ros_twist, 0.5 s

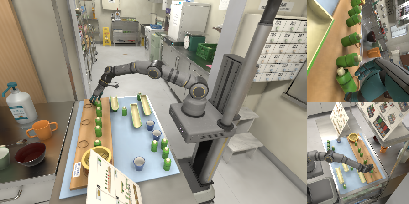R 641 -246 66, 29 -24 -93, 62 79 -1, 43, tips 13 12 105, 18 67 106, 3 67 105. Base. Camera 534 706 651, -25 -81 -54, -97 25 6

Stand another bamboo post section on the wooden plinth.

twist: {linear: {x: 0.000, y: 0.000, z: -0.023}, angular: {x: 0.00, y: -0.01, z: 0.00}}
gripper: {position: 0.043}
thumb: {thumb_x: 0.000, thumb_y: 0.000, thumb_z: 0.000}
index: {index_x: 0.000, index_y: 0.000, index_z: 0.000}
middle: {middle_x: 0.000, middle_y: 0.000, middle_z: 0.000}
cmd_vel: {linear: {x: 0.000, y: 0.000}, angular: {z: 0.000}}
